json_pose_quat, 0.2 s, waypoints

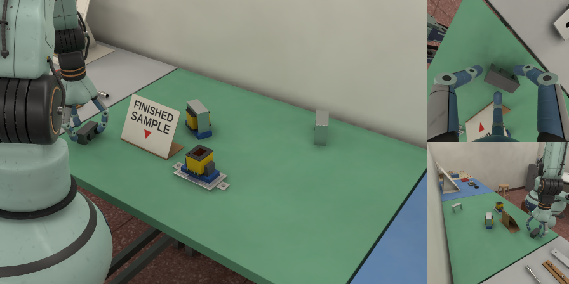R 228 282 36, -1 0 -100, 94 35 -1, 64, tips 0 -40 147, 35 20 147, -35 20 147. Base. Camera -324 -771 757, 57 60 -56, 71 -70 -2
{"arm": {"position": [0.228, 0.282, 0.036], "rotation": [0.003, -0.571, -0.821, 0.002], "gripper": 0.064, "thumb": [0.000, -0.040, 0.147], "index": [0.035, 0.020, 0.147], "middle": [-0.035, 0.020, 0.147]}, "base": [0.000, 0.000, 0.000]}

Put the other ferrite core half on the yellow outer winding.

{"arm": {"rotation": [0.003, -0.571, -0.821, 0.001], "gripper": 0.061, "thumb": [0.000, -0.035, 0.147], "index": [0.033, 0.019, 0.148], "middle": [-0.033, 0.019, 0.148]}}
